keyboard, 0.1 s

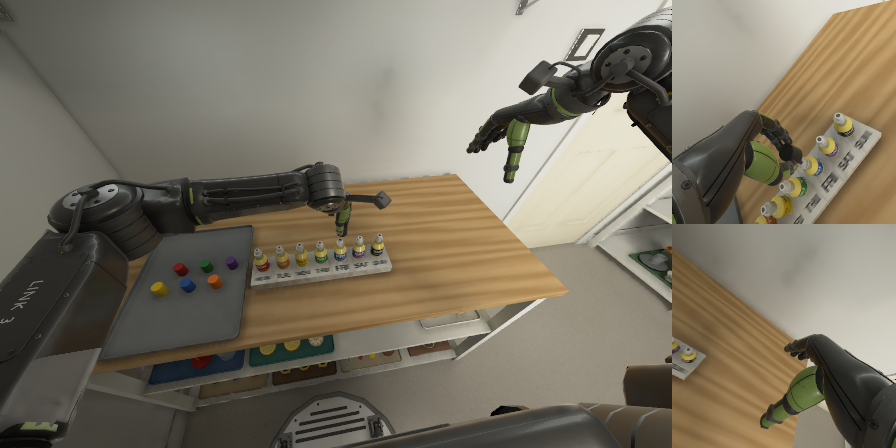R 318 240 418, 0 100 0, -15 0 99, 96, tips 15 -12 123, 21 106 124, 4 106 125, -13 107 122, -28 104 102. L 14 423 411, 0 100 0, -20 0 -98, 20, tips 15 -29 124, 24 -65 125, 6 -63 125, -10 -43 56, -22 -42 51. Base. Camera 1359, 0 71 70, 100 0 0

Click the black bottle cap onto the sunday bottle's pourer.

L> d24 w2 x15 thumb 0 -2 -1 index 0 1 -1 middle 0 1 -1
